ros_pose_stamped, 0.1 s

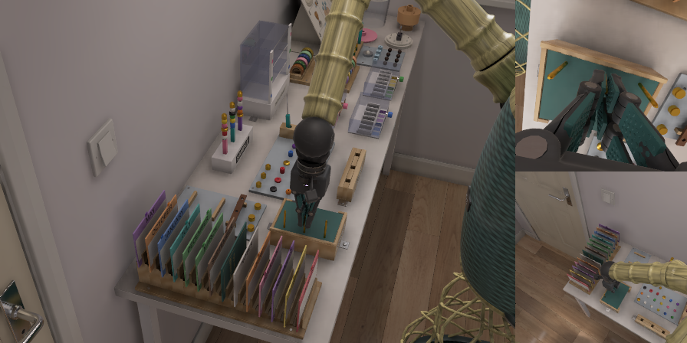R 545 15 96, 0 0 -100, 100 -10 0, 4. Base. Camera 425 1062 1091, 17 -75 -64, -97 -23 1
pose: {position: {x: 0.5447, y: 0.0149, z: 0.0963}, orientation: {x: 0.741, y: 0.672, z: -0.001, w: 0.001}}
gripper: {position: 0.0036}
base: {forward: 0.0000, left: 0.0000, turn_left: 0.000}

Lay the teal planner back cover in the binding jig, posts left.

pose: {position: {x: 0.5448, y: 0.0147, z: 0.0951}, orientation: {x: 0.741, y: 0.672, z: 0.000, w: 0.000}}
gripper: {position: 0.0176}
base: {forward: 0.0003, left: 0.0000, turn_left: 0.000}
